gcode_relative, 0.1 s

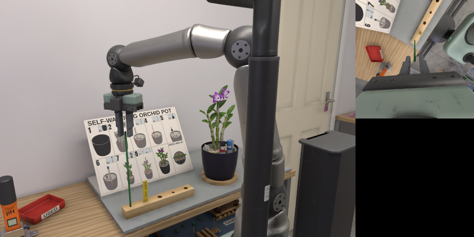R 378 244 303, -1 0 -100, -82 -57 0, 22. Base. Camera -414 547 562, 82 -51 -25, -53 -85 -2

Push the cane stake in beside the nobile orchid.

G91 G1 X0.0 Y0.0 Z0.0 A0.0 B0.0 C0.0 S17.1
